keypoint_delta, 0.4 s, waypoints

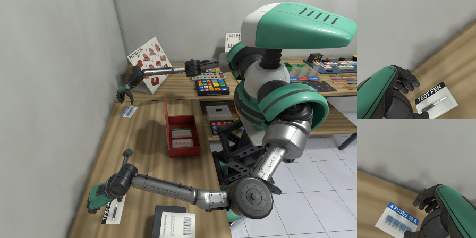R -326 628 812, 0 100 -1, -97 0 24, 52, tips 15 14 125, 21 80 126, 4 80 125, -13 81 121, -27 83 109. L -256 628 231, 0 100 0, 100 0 0, 52, tips 15 -13 124, 21 -80 125, 4 -81 125, -12 -81 122, -27 -83 109. Base. Camera 713, -1 69 72, 100 1 0

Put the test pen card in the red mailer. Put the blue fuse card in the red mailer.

R503570502495500500504500498t500500500i500500500m500500500r500500500 L500571498t500500500i500501500m500500500r500500500 B500500500
